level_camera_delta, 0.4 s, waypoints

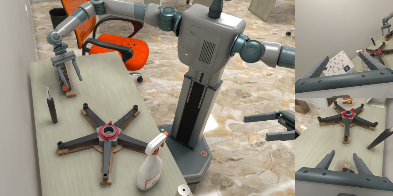R -331 963 1113, 41 78 -47, -80 6 -60, 76. L 432 626 555, -99 7 -15, -11 41 90, 128. Base. Camera 1092, 6 68 73, 100 -9 0

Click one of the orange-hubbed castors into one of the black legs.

R412509604478533485500 L500500500500500500500 B500500500
